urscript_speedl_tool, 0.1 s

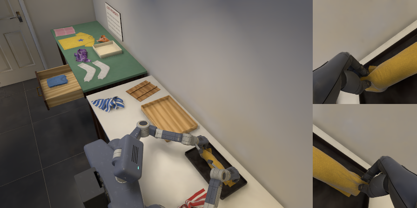R 466 1273 747, 18 98 11, 85 -21 49, 0, tips 14 34 126, 19 49 125, 5 51 126, -13 47 122, -28 49 109. L 336 1272 970, 18 98 10, -84 21 -49, 0, tips 13 -35 125, 23 -48 125, 3 -50 126, -13 -47 122, -28 -49 109. Base. Camera 2159, 0 66 75, 100 0 0

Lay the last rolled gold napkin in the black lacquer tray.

speedl(in_tool([-0.002, -0.049, 0.025, 0.00, 0.00, 0.00]), a=5) # right
rq_move(255) # right
set_thumb([0.000, 0.000, 0.000]) # right
set_index([0.000, 0.000, 0.000]) # right
set_middle([0.000, 0.000, 0.000]) # right
set_ring([0.000, 0.000, 0.000]) # right
set_little([0.000, 0.000, 0.000]) # right
speedl(in_tool([0.003, 0.044, 0.026, 0.00, 0.00, 0.00]), a=5) # left
rq_move(255) # left
set_thumb([0.000, 0.000, 0.000]) # left
set_index([0.000, 0.000, 0.000]) # left
set_middle([0.000, 0.000, 0.000]) # left
set_ring([0.000, 0.000, 0.000]) # left
set_little([0.000, 0.000, 0.000]) # left
set_base([0.000, 0.000, 0.00])
